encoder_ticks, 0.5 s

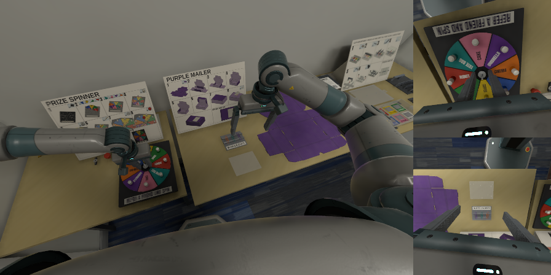R joints 53 46 -49 130 -103 115 -107, 463 -243 1019, 0 0 -100, 0 100 0, 128. L joints 75 47 -111 125 56 -71 92, 461 222 844, 10 1 -100, -9 100 0, 36. Torso joints 804. Base. Camera 126 -12 1517, 55 -9 -83, -17 -99 0
2649,2566,1486,3529,879,3353,826,128,2904,2577,786,3465,2687,1242,3094,36,804,0,0,2048

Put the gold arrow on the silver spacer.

2649,2566,1486,3529,879,3354,826,128,2984,2746,781,3460,2761,1288,2880,41,804,0,0,2048
